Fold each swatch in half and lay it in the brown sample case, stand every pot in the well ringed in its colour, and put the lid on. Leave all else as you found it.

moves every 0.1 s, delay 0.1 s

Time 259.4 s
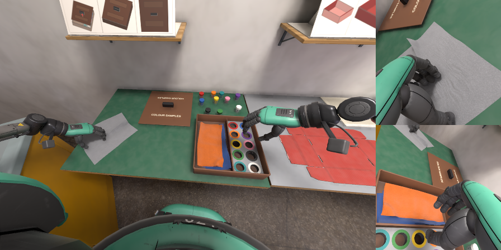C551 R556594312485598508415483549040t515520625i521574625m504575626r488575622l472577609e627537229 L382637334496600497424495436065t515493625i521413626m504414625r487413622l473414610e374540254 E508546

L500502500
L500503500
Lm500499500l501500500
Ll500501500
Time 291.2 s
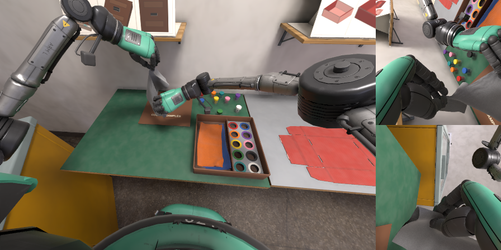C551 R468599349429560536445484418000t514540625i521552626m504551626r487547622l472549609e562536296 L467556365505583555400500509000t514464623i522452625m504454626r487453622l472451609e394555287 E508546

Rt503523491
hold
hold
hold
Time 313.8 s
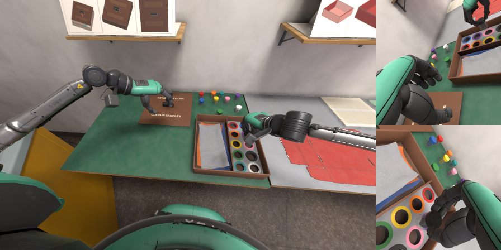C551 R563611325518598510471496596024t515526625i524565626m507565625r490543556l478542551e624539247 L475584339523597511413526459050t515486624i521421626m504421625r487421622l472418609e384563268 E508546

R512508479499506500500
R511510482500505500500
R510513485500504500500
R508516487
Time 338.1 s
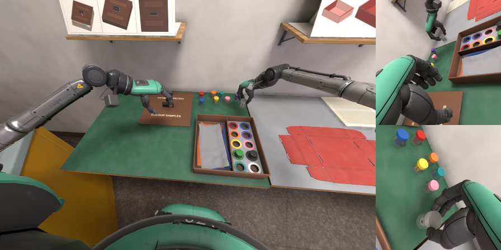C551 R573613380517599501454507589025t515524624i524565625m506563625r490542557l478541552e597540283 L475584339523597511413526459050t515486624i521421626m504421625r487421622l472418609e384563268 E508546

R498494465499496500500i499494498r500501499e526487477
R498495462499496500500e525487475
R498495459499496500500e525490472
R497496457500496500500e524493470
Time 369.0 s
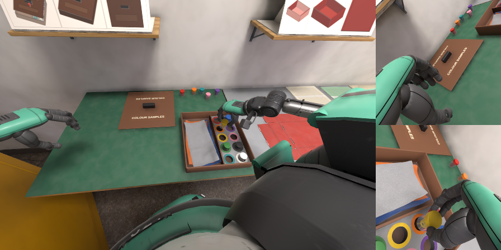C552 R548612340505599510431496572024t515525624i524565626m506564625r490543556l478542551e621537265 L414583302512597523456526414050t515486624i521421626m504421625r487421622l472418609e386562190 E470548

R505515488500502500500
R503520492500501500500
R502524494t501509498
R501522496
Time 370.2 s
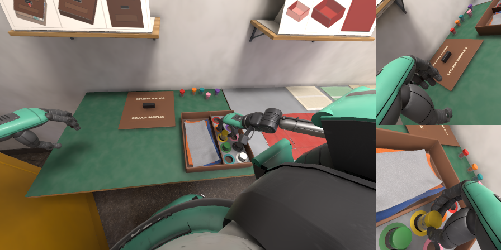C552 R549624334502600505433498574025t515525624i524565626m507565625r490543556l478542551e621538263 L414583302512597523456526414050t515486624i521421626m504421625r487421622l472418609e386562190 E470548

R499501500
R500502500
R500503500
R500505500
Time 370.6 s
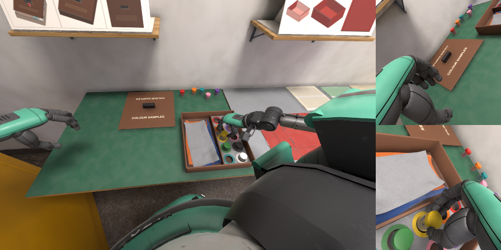C552 R549624334500600502433498574025t515525624i524565626m507565625r490543556l478542551e621537265 L414583302512597523456526414050t515486624i521421626m504421625r487421622l472418609e386562190 E470548

R500507500
R500509500t502509498m500498500l500500501
R500508500e500505501
R501505500e499506500
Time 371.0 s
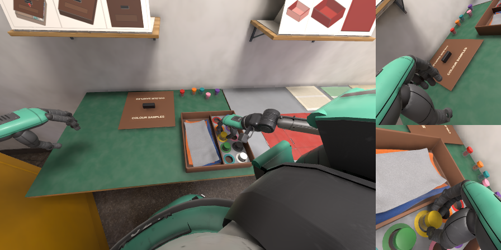C552 R549628334500600502433498574025t515525624i524565626m507565625r490543556l478542551e621538266 L414583302512597523456526414050t515486624i521421626m504421625r487421622l472418609e386562190 E470548

Re500503498
R500500500
hold
Rt501507499i499495499
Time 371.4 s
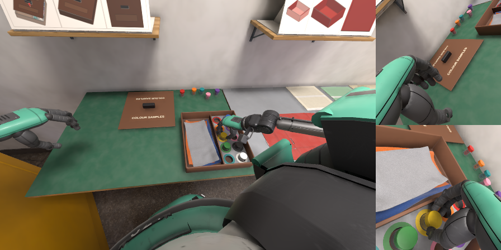C552 R549628334500600502433498574025t515525624i524565626m507565625r490543556l478542551e621540266 L414583302512597523456526414050t515486624i521421626m504421625r487421622l472418609e386562190 E470548

Rt500502500i500498500m500499500
Rt500499500i500501500m500501500
Rt500499500i500501500m500502500
Rt500498500i500502500m500502500
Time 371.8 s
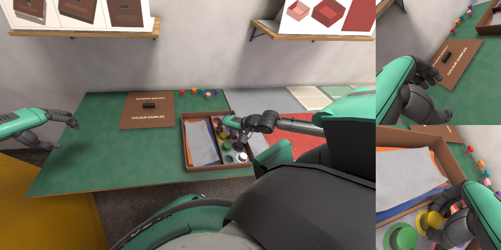C552 R549628334500600502433498574027t515523625i524566626m507565625r490543556l478542551e621540266 L414583302512597523456526414050t515486624i521421626m504421625r487421622l472418609e386562190 E470548

Rt500498500i500503500m500503500
Rt500496500i500504500m500504500
Rt500498500i500505500m500505500r500498503l501498502
Rt500501500r500497504l500499503
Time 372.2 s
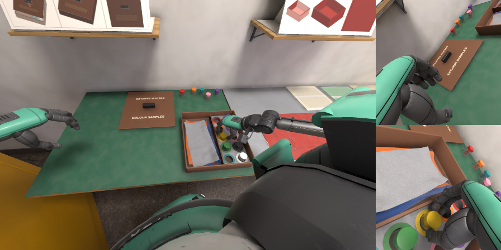C552 R549628334500600502433498574034t515521625i524570626m507569625r490543556l478541551e621540266 L414583302512597523456526414050t515486624i521421626m504421625r487421622l472418609e386562190 E470548

Ri500502499r500498507l501498506
Rt500501500i500500499
Rr500499503l500500503
Rr500500502l500500502
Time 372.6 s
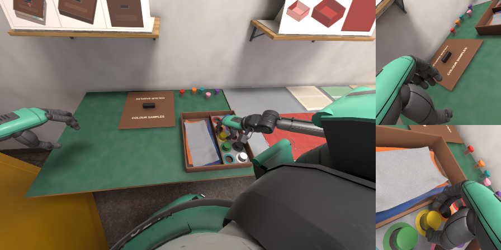C552 R549628334500600502433498574035t515522625i524572625m507572625r490540563l478539558e621540266 L414583302512597523456526414050t515486624i521421626m504421625r487421622l472418609e386562190 E470548

Rr500500502
Rr500500502
R500498500l501500501
R500492500r500500501
R500484500
R500481502
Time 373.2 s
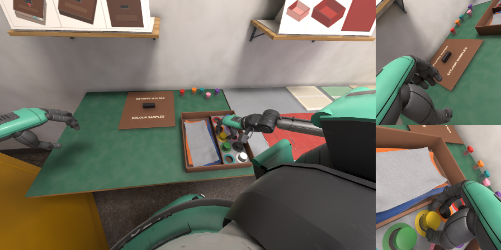C552 R549627334500600503433498574035t515522625i524572625m507572625r490540566l479539559e621539265 L414583302512597523456526414050t515486624i521421626m504421625r487421622l472418609e386562190 E470548

R499480506
R498480515
R497481523500501500500
R496486529
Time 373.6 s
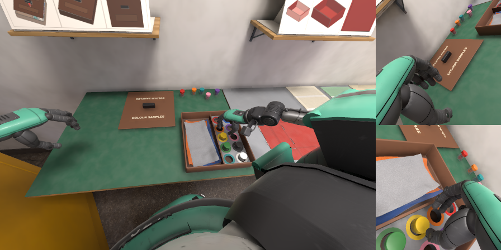C552 R549618338500600503433498574035t515522625i524572625m507572625r490540566l479539560e621536267 L414583302512597523456526414050t515486624i521421626m504421625r487421622l472418609e386562190 E470548

R496490531501501500500t500499500i500501500m500501500
R496492533501502500500e495505525
R496492535501502500500t500498500i500502500m500501500e493505527
R495493538501502500500t500499500e493502529
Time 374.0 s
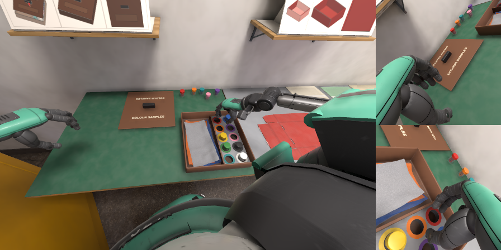C552 R547614351500600503435498576037t515521625i524573625m507573625r490540566l479539560e619537277 L414583302512597523456526414050t515486624i521421626m504421625r487421622l472418609e386562190 E470548

R495494540t500498500m500501500e490500531
R495495541501501500500t500499500
R494496542502502500500t500499500i500501500m500502500
R494498542t500499500
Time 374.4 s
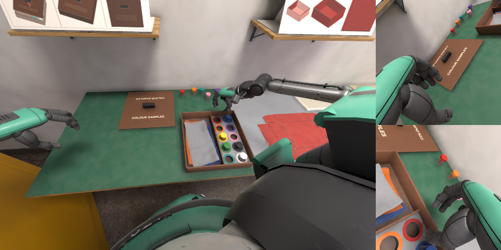C552 R545612365500600504436497577039t515520625i524574625m507574625r490540566l479539560e615537287 L414583302512597523456526414050t515486624i521421626m504421625r487421622l472418609e386562190 E470548

R495500541501502500500t500498500i500502500
R495501542
R495501542502502500500m500501500
R495502541
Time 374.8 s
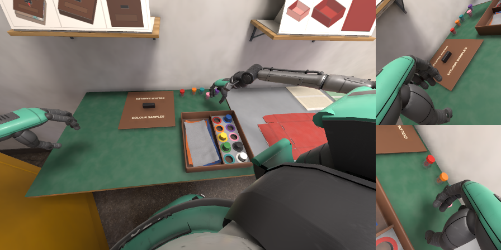C552 R543613382500600504438497578042t515518625i524576625m507575626r490540566l479539560e608536301 L414583302512597523456526414050t515486624i521421626m504421625r487421622l472418609e386562190 E470548

R495503538
R495504535501501500500
R496505532501502500500
R497506528e478499519
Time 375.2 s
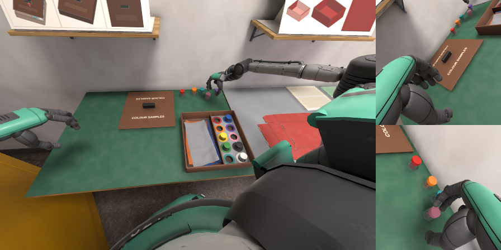C552 R541614398501600506439496579043t515518625i524576625m507576626r490540566l479539560e599536312 L414583302512597523456526414050t515486624i521421626m504421625r487421622l472418609e386562190 E470548

R497507524501501500500e480502516
R498511520502501500500e481505515
R498518516
R498518514501501500500
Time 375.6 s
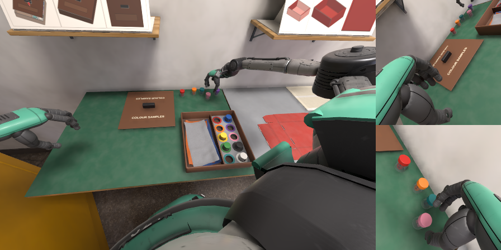C552 R540617409501600506440495580043t515518625i524576625m507576626r490540566l479539560e590537319 L414583302512597523456526414050t515486624i521421626m504421625r487421622l472418609e386562190 E470548

R499517511
R500511506
R500504502
hold
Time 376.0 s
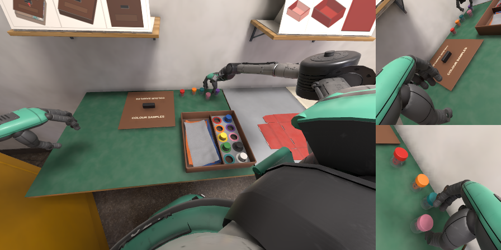C552 R540624413501600507441495581043t515518625i524576625m507576626r490540566l479539560e584541322 L414583302512597523456526414050t515486624i521421626m504421625r487421622l472418609e386562190 E470548

R500499500
hold
R500500500
R500504500
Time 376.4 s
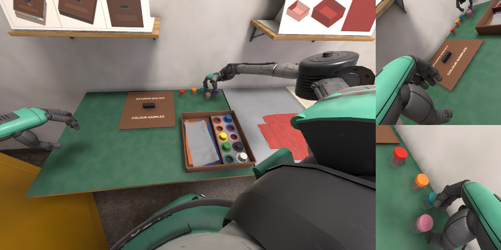C552 R539624414501600507441495581043t515518625i524576625m507576626r490540566l479539560e584541322 L414583302512597523456526414050t515486624i521421626m504421625r487421622l472418609e386562190 E470548

R500508500
R500511500
R500513500
R500512500
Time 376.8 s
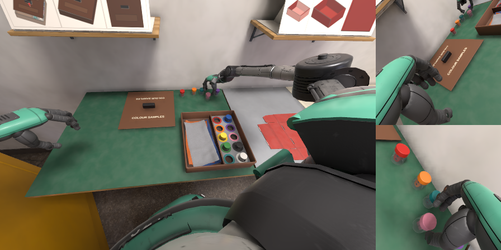C552 R539628414501600507441495581043t515518625i524576625m507576626r490540566l479539560e583543322 L414583302512597523456526414050t515486624i521421626m504421625r487421622l472418609e386562190 E470548

R500511500
hold
R500502500
hold
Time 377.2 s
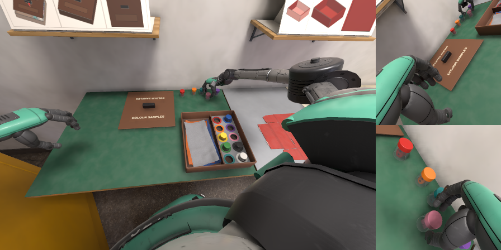C552 R539631414501600507441495581043t515518625i524576625m507576626r490540566l479539560e581545323 L414583302512597523456526414050t515486624i521421626m504421625r487421622l472418609e386562190 E470548

Rt500506500i500495500m500494500
hold
Rm500494500
Rt500505500i500496500m500494500
Rt500504500i500496500m500494500
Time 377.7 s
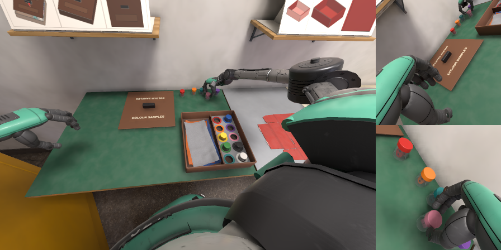C552 R539631414501600507441495581032t515523625i524571625m507570626r490540566l479539560e581545323 L414583302512597523456526414050t515486624i521421626m504421625r487421622l472418609e386562190 E470548

Rt500505500i500496500m500494500
Rt500500499i500496500m500499499
Rt500501499i499500500m500498499
Rt500506499i499499500m499496499r500500499
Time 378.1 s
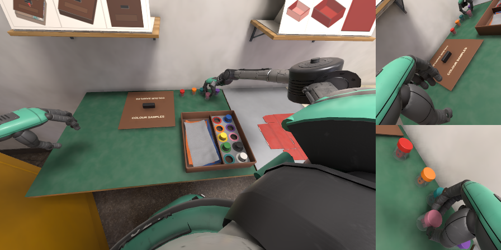C552 R539631414501600507441495581027t515524624i524567625m507566625r490540566l479539560e581545323 L414583302512597523456526414050t515486624i521421626m504421625r487421622l472418609e386562190 E470548

Rt501512498i499497499m499495499r500500497l500500498
Rt501510498
Ri500496499m500495498r500500497l501500497
Rt500509498r500500497
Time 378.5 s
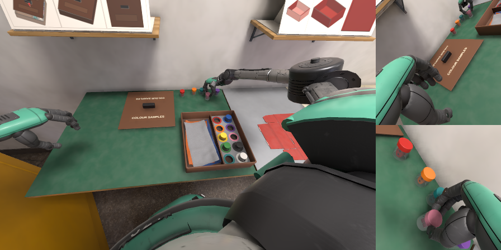C552 R539631414501600507441495581025t515527624i523568625m506565626r490540563l479539557e581545323 L414583302512597523456526414050t515486624i521421626m504421625r487421622l472418609e386562190 E470548

Rl501501498
Rr500500497l500500498
R500495500
R500487500r500501497l500500498
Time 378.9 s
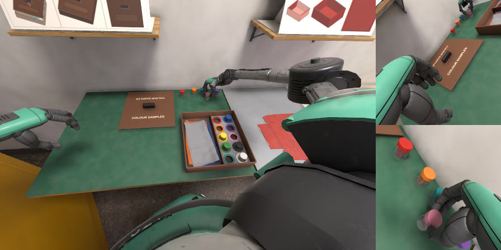C552 R539631414501600507441495581025t515527624i524567625m506565626r490540560l479540555e581545323 L414583302512597523456526414050t515486624i521421626m504421625r487421622l472418609e386562190 E470548

R500480500
R500477499r500501498l500501498
R501474496
R503472492500501500500
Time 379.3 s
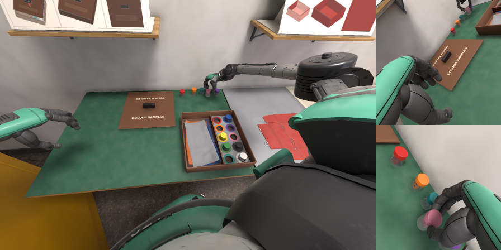C552 R539624414501600508441494581025t515527624i524567625m506565626r490541558l479540553e584542322 L414583302512597523456526414050t515486624i521421626m504421625r487421622l472418609e386562190 E470548

R505473486r499501499l500501499e520482488
R507477479500501500500e524485484
R509482474t500511498i499495499m500494498l500501499
R510488470499501499500r500501499
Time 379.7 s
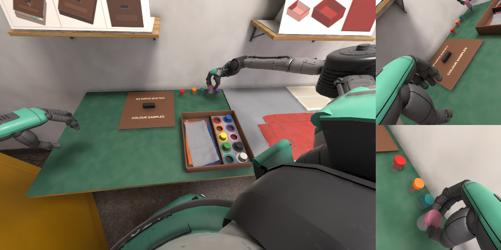C552 R542613406501600508442494582025t515527624i524567625m506565626r490542557l478541552e595535315 L414583302512597523456526414050t515486624i521421626m504421625r487421622l472418609e386562190 E470548

R511491468499502500500t500512497
R512493464r500501499
R513495461500502500500
R514496458
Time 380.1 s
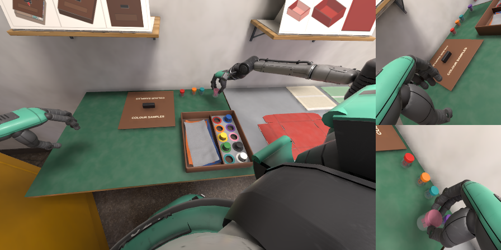C552 R546610393501600507444494583024t515527624i523567625m506565626r490543556l478542551e604535306 L414583302512597523456526414050t515486624i521421626m504421625r487421622l472418609e386562190 E470548

R514497457499501500500
R514498457499501500500
R514500456499502500500
R515501456e517506457
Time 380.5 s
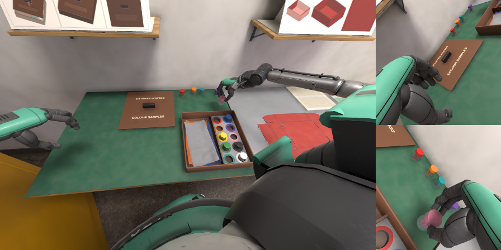C552 R552608376502600508446494584024t515527624i523567625m506565626r490543556l478542551e614537291 L414583302512597523456526414050t515486624i521421626m504421625r487421622l472418609e386562190 E470548

R515502455499502500500e515507455
R515503455e511506453
R514503456500501500500e508500453
R514506458499501500500e505498456
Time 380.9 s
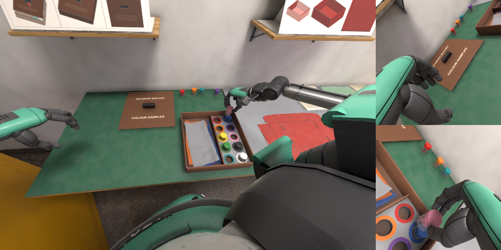C552 R558609358501600508448494585024t515527624i523567625m506565626r490543556l478542551e620540272 L414583302512597523456526414050t515486624i521421626m504421625r487421622l472418609e386562190 E470548

R512506463499502500500e502498460
R510505469e500498465
R509507474
R507507480499501500500
